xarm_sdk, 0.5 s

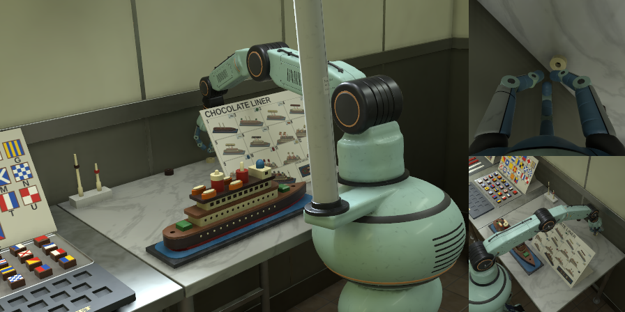R 769 -120 874, 36 -9 -93, -23 95 -18, 12, tips 0 -14 147, 12 7 147, -12 7 147. Base. Camera -777 988 1430, 75 -59 -30, -63 -77 -6
arm.set_servo_cartesian([769.3, -120.1, 873.9, -168.8, 18.7, -162.5])
arm.set_gripper_position(73)
arm.move_thumb(0.0, -14.0, 146.9)
arm.move_index(12.1, 7.1, 146.8)
arm.move_middle(-12.3, 7.0, 147.0)
base.move(0.0, 0.0, 0.0)

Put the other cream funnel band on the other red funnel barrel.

arm.set_servo_cartesian([768.4, -119.7, 868.9, -168.8, 18.7, -162.5])
arm.set_gripper_position(34)
arm.move_thumb(0.0, -10.3, 146.6)
arm.move_index(10.0, 5.1, 146.5)
arm.move_middle(-9.8, 5.1, 146.6)
base.move(0.0, -0.3, 0.0)
